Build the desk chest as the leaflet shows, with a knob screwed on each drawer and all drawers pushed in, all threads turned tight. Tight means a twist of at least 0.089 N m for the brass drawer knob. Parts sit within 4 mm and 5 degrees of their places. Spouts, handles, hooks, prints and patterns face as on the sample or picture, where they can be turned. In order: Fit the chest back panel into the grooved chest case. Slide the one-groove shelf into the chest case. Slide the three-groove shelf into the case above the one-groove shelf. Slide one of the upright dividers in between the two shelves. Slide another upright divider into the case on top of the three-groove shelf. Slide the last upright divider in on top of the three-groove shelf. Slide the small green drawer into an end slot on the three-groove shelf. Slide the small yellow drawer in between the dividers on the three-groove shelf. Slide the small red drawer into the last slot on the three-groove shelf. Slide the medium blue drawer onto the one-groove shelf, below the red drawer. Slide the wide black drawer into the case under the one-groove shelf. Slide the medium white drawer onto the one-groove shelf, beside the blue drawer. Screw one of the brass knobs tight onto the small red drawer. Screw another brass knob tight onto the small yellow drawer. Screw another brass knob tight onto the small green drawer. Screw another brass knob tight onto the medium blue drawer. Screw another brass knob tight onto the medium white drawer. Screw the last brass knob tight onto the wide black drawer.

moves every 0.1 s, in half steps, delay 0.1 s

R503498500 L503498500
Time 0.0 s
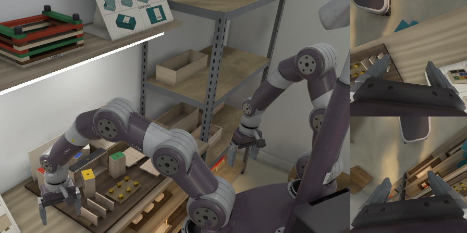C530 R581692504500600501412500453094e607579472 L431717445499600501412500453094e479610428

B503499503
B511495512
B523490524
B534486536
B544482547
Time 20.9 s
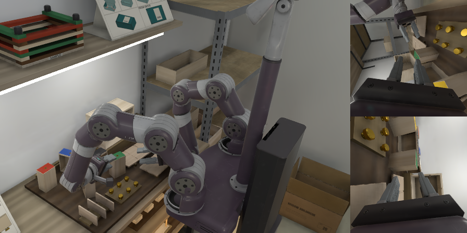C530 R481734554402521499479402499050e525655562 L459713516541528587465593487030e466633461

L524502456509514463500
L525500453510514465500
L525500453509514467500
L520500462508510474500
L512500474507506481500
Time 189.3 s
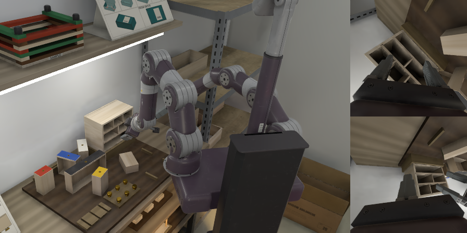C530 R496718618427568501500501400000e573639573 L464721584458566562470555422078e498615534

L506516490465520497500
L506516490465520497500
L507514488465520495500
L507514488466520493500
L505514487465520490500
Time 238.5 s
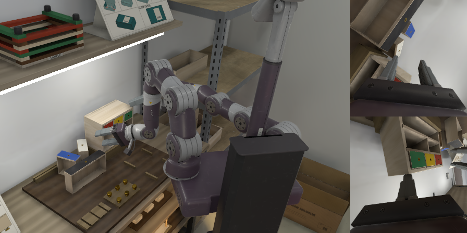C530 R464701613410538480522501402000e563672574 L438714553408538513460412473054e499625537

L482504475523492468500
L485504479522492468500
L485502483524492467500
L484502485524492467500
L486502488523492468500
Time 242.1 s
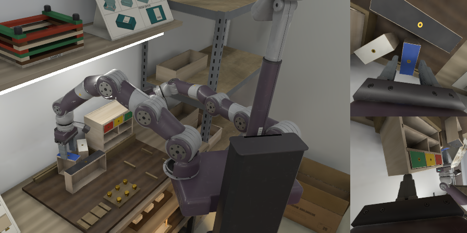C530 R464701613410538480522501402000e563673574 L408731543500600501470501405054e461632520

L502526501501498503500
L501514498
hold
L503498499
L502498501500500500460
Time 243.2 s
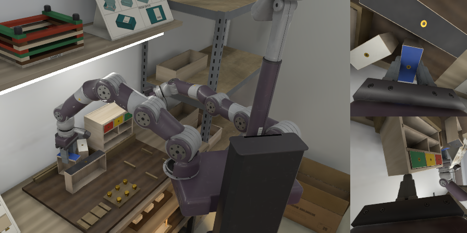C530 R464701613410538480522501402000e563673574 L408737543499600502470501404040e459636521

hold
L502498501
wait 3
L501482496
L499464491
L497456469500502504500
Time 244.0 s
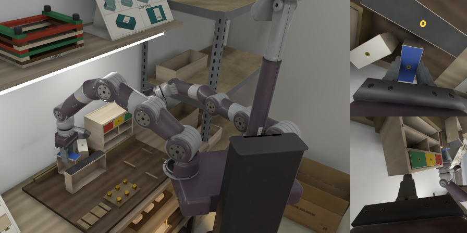C530 R464701613410538480522501402000e563673574 L408735543499600502470501404040e459635520

L494458450503504510500
L493460465507508520500
L494464493510512530500
L497464512509514536500
L500464517509514536500
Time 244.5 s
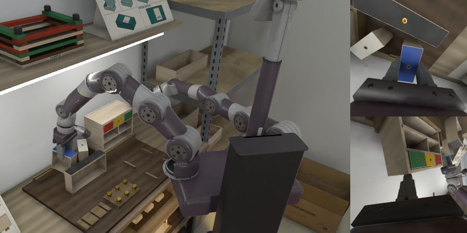C530 R464701612410538480522501402000e563673574 L406725537483598508464501407040e465623514

L503464519512514535500
L505466519513514533500
L507470516509512527500
L506474513506510522500
L504478512505508519500
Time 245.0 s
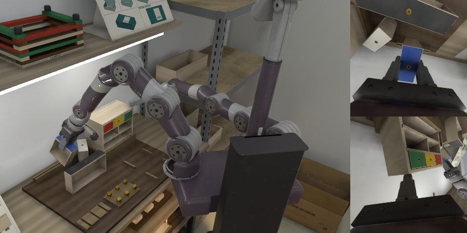C530 R464701613410538480522501402000e563673574 L406716541457588519454496411040e474613513

Re498506499 L506480511507508520500e542514487
L509478510506508522500e565536477
Re498506499 L513478510507510525500e578546473
Re498488499 L518482509506510524500e572548475
L515486510503508520500
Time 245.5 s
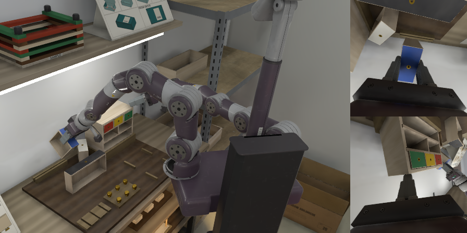C530 R464701613410538480522501402000e563673574 L408710544442577526449491415040e487618509

L512488509501506518500
L510488506500506515500
L511486504500504515500
L516482509502506522500e526502493
Re497502501 L524474516503510531500e517482500
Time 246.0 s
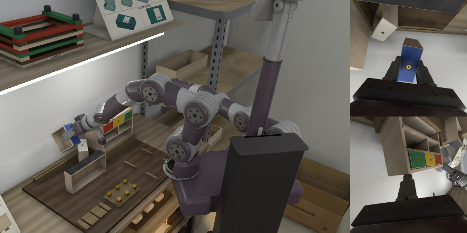C530 R464701613410538480522501402000e563673574 L410707546432567530447483417040e499625505

Re497502501 L530468523505512536500e510472506
L532466523504512538500e510480508
Re497506501 L532468522504512538500e507490509
L533468520504510538500e502494512
Re498490499 L537470521504510538500
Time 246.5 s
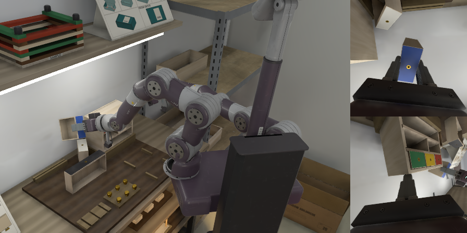C530 R464701613410538480522501402000e563673574 L418699551417541539447468422040e503621506

Re497496501 L540468523504510538500e492502520
Re497500501 L552468525500512537500e490496526
Re499504502 L565464531494516536500e498492527
Re500502500 L580464536487518533500e509486527
Re500502500 L592468539480520529500e516476530
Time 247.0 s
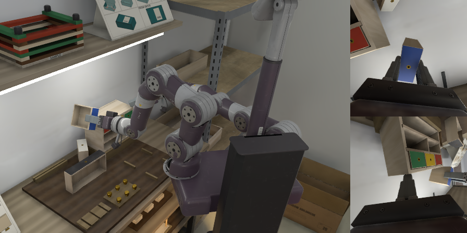C530 R464701613410538480522501402000e563672574 L431690558414513549452450428040e503620511

Re498502499 L598474541477522525500e519474533
Re498502499 L598480539475522524500e519476540
L597488537475522524500e524488538
L594498535475522524500e530500532
L589508531475522524500e531512530
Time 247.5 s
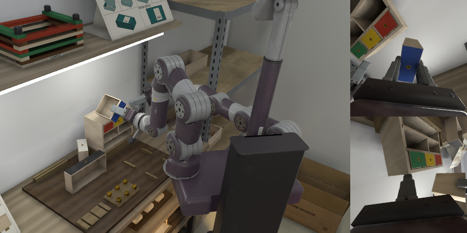C530 R464701613410538480522501402000e563672574 L456685568422507562454427450040e509614519

Re498490499 L584518527474520526500
L574530521475516529500
L562542516475512529500
L546556508475508529500
L528570500475502531500
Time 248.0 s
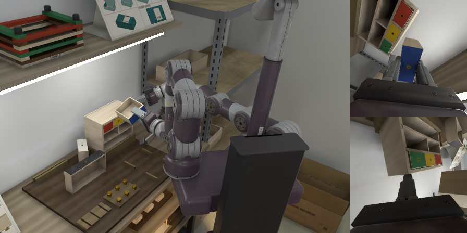C530 R464701613410538480522501402000e563673574 L476692574430503571469409474040e517620529

L507584488474494528500
L487592480474486526500
L471594471476478523500
L457594468479474520500
L457578468483476515500
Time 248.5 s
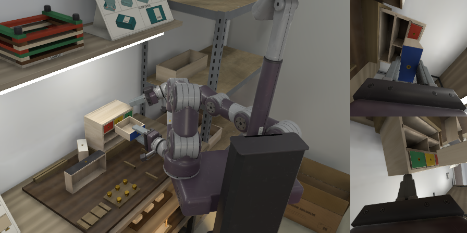C530 R464701613410538480522501402000e563673574 L474715570422501563494400493040e518644543

L467554476488482508500
Re498488499 L482530486492490503500
L494512493
hold
hold
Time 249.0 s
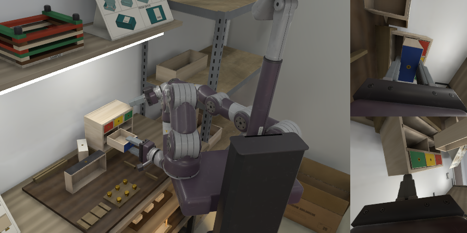C530 R464701613410538480522501402000e563672574 L468726566416500554500400501040e514658547

L499498502
L494498504
L488496508
L485496511
L485496511
L488498508
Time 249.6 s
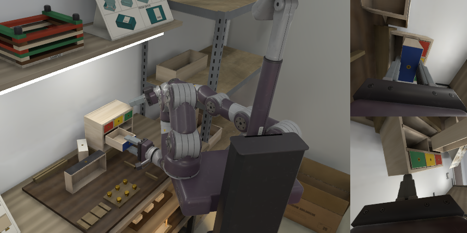C530 R464701613410538480522501402000e563673574 L465725567416500554500400501040e512657547

L491498505
L493498506
L494498504
L497498503
Re498488499
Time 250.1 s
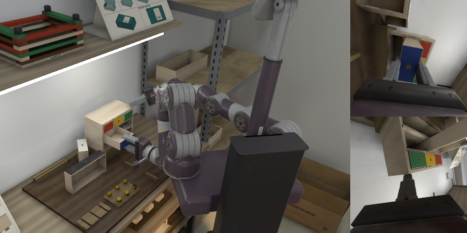C530 R464701613410538480522501402000e563673574 L463725569416501554500400501040e509657547

hold
hold
L491498505
L478498513
L465498523
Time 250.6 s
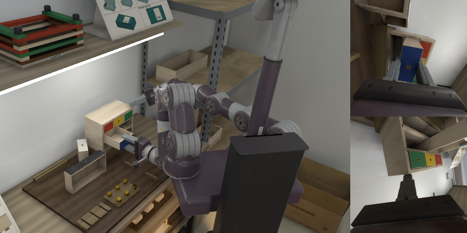C530 R464701613410538480522501402000e563672574 L462725570416501554500400501040e508656547

L457498526
L457498528
L459498527
L468496520
L480498511500500500511
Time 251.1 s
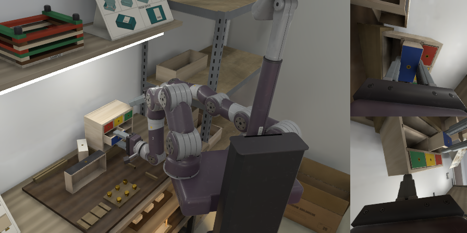C530 R464701613410538480522501402000e563673574 L451725577416501554500400501040e500656546

hold
L499498502
hold
L503498497
L512498492
L523498486
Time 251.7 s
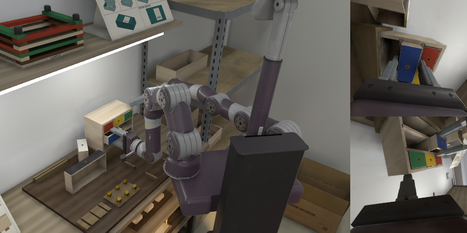C530 R464701613410538480522501402000e563673574 L448725578416501554500400501051e498656545

Re498490499 L528500483
L528500483
L517498490
L506498496
hold
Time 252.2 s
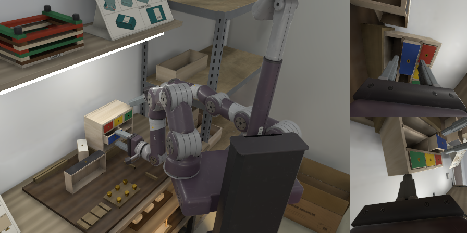C530 R464701613410538480522501402000e563673574 L454725575416501554499400501051e502656546

L501498498499500502469
L503498499
L503498499500500500500
hold
L500498500
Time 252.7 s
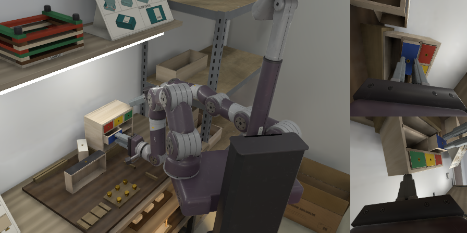C530 R464701613410538480522501402000e563673574 L454725575416500554500400501020e502656546

L497498503
L494498504
L488498508
L483500510
L480500511
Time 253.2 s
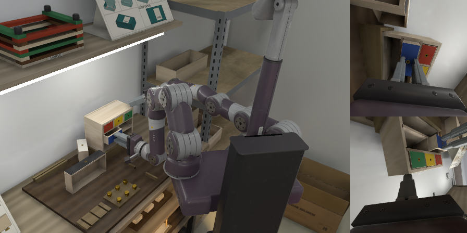C530 R464701613410538480522501402000e563673574 L453725576416500554500400501020e501656546

L480498511
Re498490499 L482498512
L485498511
hold
hold
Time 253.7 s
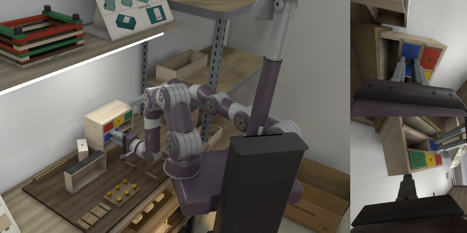C530 R464701613410538480522501402000e563672574 L447725579416501554500400501020e498656545

hold
L502498501
R503508497 L503498499
R505494498 L514498491
R510478496 L526496483499500497500
R530464489 L523484470492502488500
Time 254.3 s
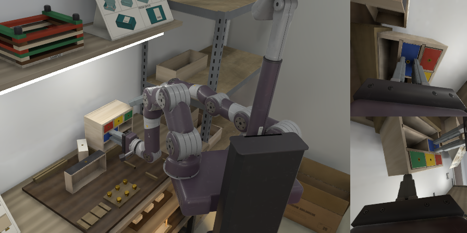C530 R464701613410538480522501402000e563672574 L448725579416501554500400501020e498656545

R554462479 L513470458485502479533
R575472468500502500500 L504464448481500471500
R587484466 L494466444480498468500
R600496467499506497500 L483474439478496470500
R605506469497508497500 L474480436475496471500
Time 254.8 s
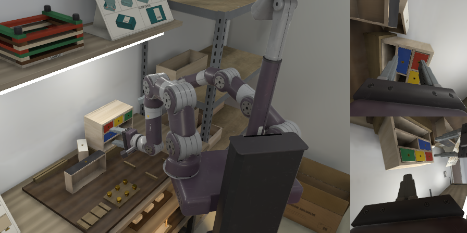C530 R477694608409538481521501402000e570640572 L450719568418523553481403513053e498636537

R608508468496508499500 L468490435475496471500
R605508469496506500500 L468500440476498469500
R607510470495506502500 L474506453476498469500
R606514471495506502500 L484508465478498470500
R607516476496508505500 L489510474478498468500
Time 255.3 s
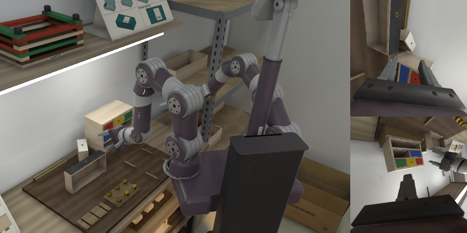C530 R504696600408538487513498401000e583623569 L442718554428555543455417532053e493617520

R606518478496508505500 L488510476479498466500
R606522482497508507500 L486512475482498465500
R604526483500508511500 L487512473482498465500
R599530484501510513500 L485512473481498467500
R592530485503512514500 L483512472478500468500
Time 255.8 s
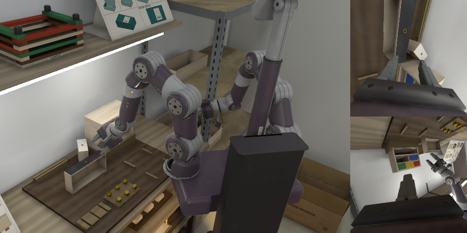C530 R532702595406532494505497400000e597621571 L438721547449580530433440544053e491611515

R571524490504512510500 L484512470476500469500
R546516493505510504500e536522480 L482512469477502467500e457504506
R523508496502506501500 L478512470478502468500
L478514468480502468500
L477508471482502469500
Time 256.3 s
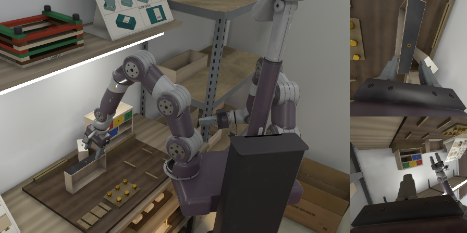C530 R547707593403526504496500400000e607626572 L433725541475596513420472553053e482611515

Re501504492 L480508475482502469500e473516502
R503500499 L487504480488502476500e464526505
L493500484493500484500e474516500
L499498491497498492500e487508501
L501498496e496504500
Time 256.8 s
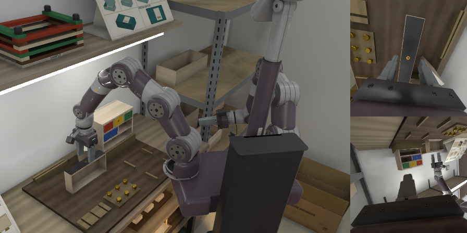C530 R547707593404526504496500400000e608626571 L428727535498600502418498557053e473617515

Le500502500
hold
L503500499
L501510496
L501522496
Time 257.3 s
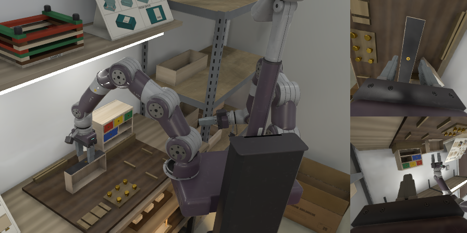C530 R547707593404526504496499400000e608627571 L428727535499600501417499556053e472618515

L501530498
L503532499
L504530500
L503524499
L503514499
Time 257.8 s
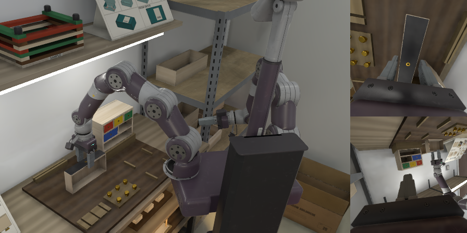C530 R547707593404526504496499400000e608627571 L428735535500600501417499556053e469622517

hold
hold
L503498499500500500460
L503498499500500500460
L501498498500500500460
